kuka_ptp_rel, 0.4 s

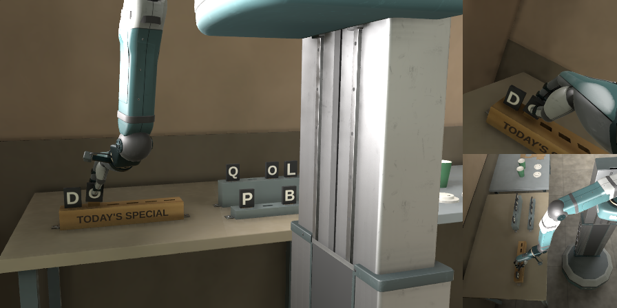R joints 71 91 78 -52 21, 296 -593 900, 35 -35 -87, 3 -92 39, 5, tips 15 36 124, 21 56 124, 4 56 125. Torso joints 935. Base. Camera 293 585 1153, -29 -95 -14, -96 30 0

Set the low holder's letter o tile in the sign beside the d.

PTP_REL {A1 -0.02, A2 -0.89, A3 -0.55, A4 4.09, A5 0.15}
GRIP(0.0)
